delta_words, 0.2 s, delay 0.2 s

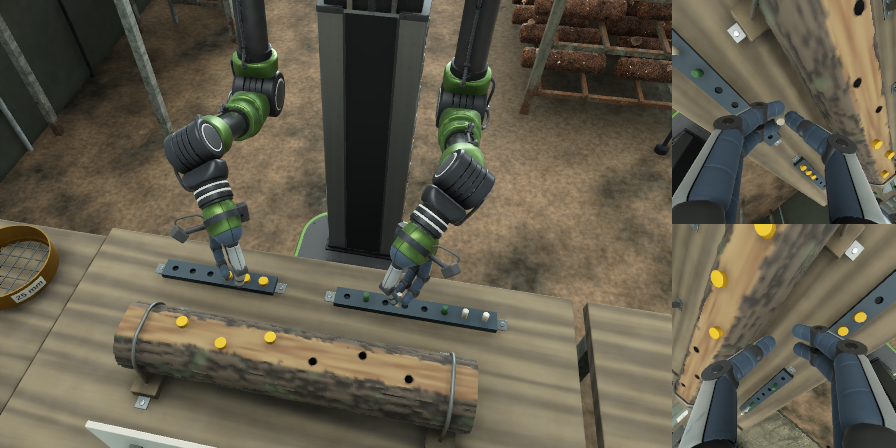R -196 775 512, 6 95 -30, -51 29 81, 18, tips 0 -18 146, 12 18 147, -12 17 146. L 96 790 473, -19 95 -25, -76 -31 -58, 1, tips 0 9 145, 12 -8 147, -12 -11 147. Base. Camera 945, -1 78 63, 100 2 0

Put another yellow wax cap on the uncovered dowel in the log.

R left 38 down 49 away 67 tipaway 1 cw 4 tipright 1 open 1t500500499i500500500m500500500 L left 84 up 34 near 64 cw 5 tipright 2 close 1t500497500i500502499m500502499 B500500500
